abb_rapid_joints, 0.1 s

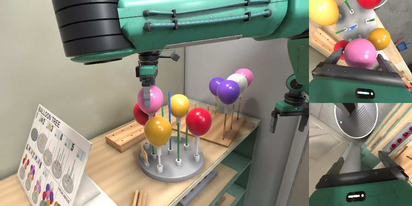R joints -36 -5 -28 137 -21 -105 45, 202 -99 122, 0 0 -100, 50 87 0, 110. L joints 79 78 -88 121 -98 85 -85, 449 410 311, -1 3 -100, -78 63 3, 110. Torso joints 884. Base. Camera -136 722 569, 80 -45 -39, -51 -86 -5
T_ROB_R: MoveAbsJ [-35.6,-5.4,-28.2,136.8,-20.9,-105.1,45.3], vmax, fine, tool0;
T_ROB_R: g_MoveTo 110.0;
T_ROB_L: MoveAbsJ [79.0,78.5,-88.4,121.4,-97.7,84.9,-85.4], vmax, fine, tool0;
T_ROB_L: g_MoveTo 110.0;
Set_torso [884.3];
Set_base [0.0,0.0,0.0];

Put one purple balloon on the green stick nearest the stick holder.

T_ROB_L: MoveAbsJ [80.5,78.4,-86.8,122.2,-95.9,87.4,-83.9], vmax, fine, tool0;
